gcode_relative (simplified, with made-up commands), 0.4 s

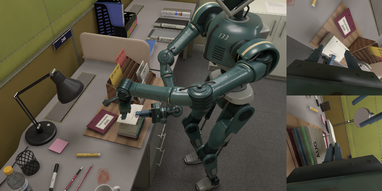R 517 27 124, 97 -22 -5, 5 -3 100, 5. L 606 76 229, 8 -34 -94, -3 -94 33, 70. Base. Camera 703 883 1047, -18 -72 -67, -96 26 -2

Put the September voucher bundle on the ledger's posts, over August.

T1 G91 G1 X0.5 Y-0.4 Z-10.0 A0.9 B1.7 C0.1 S0.3
